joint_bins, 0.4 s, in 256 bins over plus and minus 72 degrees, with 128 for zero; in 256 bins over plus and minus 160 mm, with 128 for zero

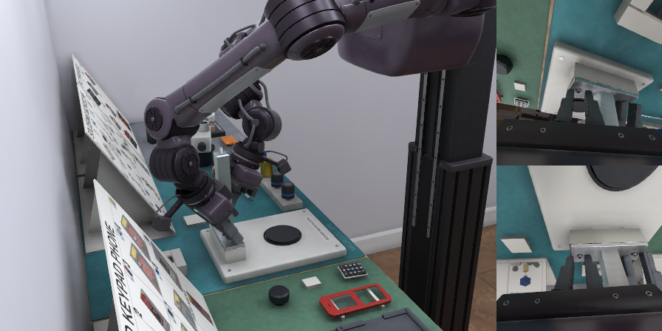R joints 46 22 -81 98 -58 -66 133, 452 8 72, 50 4 -86, -8 100 0, 16. L joints 86 10 -129 62 -63 43 -21, 450 93 71, -49 -14 -86, 28 -96 0, 16. Torso joints 822. Base. Camera 686 957 595, -28 -88 -39, -95 32 -4

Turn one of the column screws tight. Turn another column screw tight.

153 147 102 137 160 178 66 36 117 165 158 157 141 99 186 37 127 128 128 128
